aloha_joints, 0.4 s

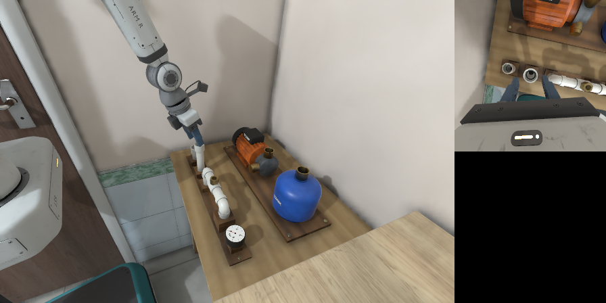R joints -6 31 127 -1 3 1, 541 52 160, 32 3 -95, 11 -99 0, 48. Torso joints 548. Base. Camera 312 -488 514, 45 69 -57, 84 -54 1
[-0.109, 0.542, 2.218, -0.022, 0.050, 0.022, 0.44, 0.548, 0.000, 0.000, 0.000]

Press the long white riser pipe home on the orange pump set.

[-0.107, 0.673, 2.162, -0.018, -0.025, 0.017, 0.44, 0.548, 0.000, 0.000, 0.000]
